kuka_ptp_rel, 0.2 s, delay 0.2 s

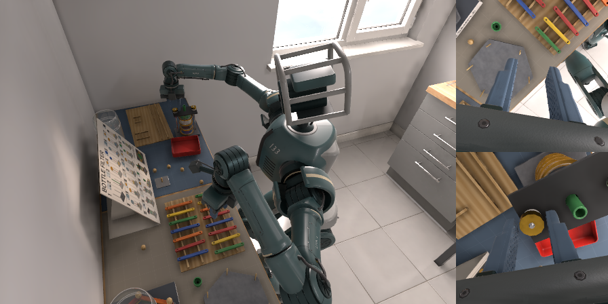R joints 96 57 -86 70 -90 100 101, 528 -426 172, 0 0 -100, -100 -5 0, 31. L joints 137 72 -90 120 -55 110 17, 303 287 340, 13 -11 -98, -65 -76 0, 32. Torso joints 330. Base. Camera 296 734 979, -2 -72 -69, -100 2 2

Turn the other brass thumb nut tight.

R: PTP_REL {A1 -0.20, A2 0.28, A3 -0.52, A4 0.37, A5 0.14, A6 -0.75, A7 -23.65}
L: PTP_REL {A1 -0.33, A2 0.49, A3 -0.20, A4 0.77, A5 -0.36, A6 -0.48, A7 -0.01}
SET_torso({t1 4.6})
